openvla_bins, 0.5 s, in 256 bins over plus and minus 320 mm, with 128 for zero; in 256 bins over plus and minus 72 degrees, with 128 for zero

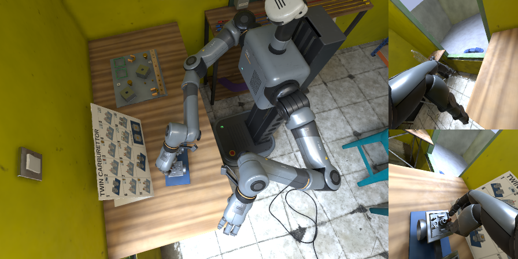R -109 172 962, 3 38 93, -56 77 -30, 6, tips 16 30 124, 25 62 124, 6 44 74, -13 41 66. L 124 297 767, 3 38 92, 38 -86 35, 96, tips 17 13 122, 29 -106 123, 6 -107 125, -18 -107 121. Base. Camera 1064, -3 -39 -92

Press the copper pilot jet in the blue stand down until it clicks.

129 121 125 128 128 128 16 128 128 128 128 128 128 128 128 128 128 128 128 128 128 128 128 128 128 255 128 128 128 128 128 128 128 128 128 128 128 128 128 128 128
